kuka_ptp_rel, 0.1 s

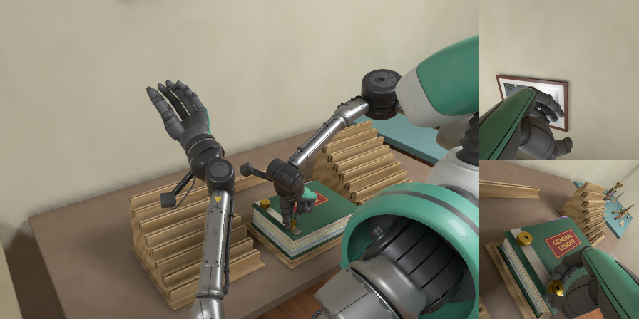R joints 106 12 -112 102 85 -105 163, 415 -45 99, 0 0 -100, 26 -97 0, 18, tips 14 29 124, 24 61 125, 6 64 125, -10 42 56, -22 42 51. L joints 34 56 -20 129 -17 -31 -64, 558 233 470, 64 23 73, -62 71 32, 34, tips 15 -22 125, 21 -71 125, 4 -72 126, -13 -72 121, -28 -74 110. Torso joints 258. Base. Camera -68 663 738, 60 -64 -48, -72 -69 2

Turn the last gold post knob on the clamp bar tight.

R: PTP_REL {A1 -0.22, A2 -0.54, A3 0.10, A4 -1.37, A5 1.52, A6 -0.63, A7 2.39}
R: GRIP(3.6)
L: PTP_REL {A1 -0.08, A2 0.05, A3 0.09, A4 0.05, A5 -0.01, A6 0.01, A7 0.04}
L: GRIP(34.0)
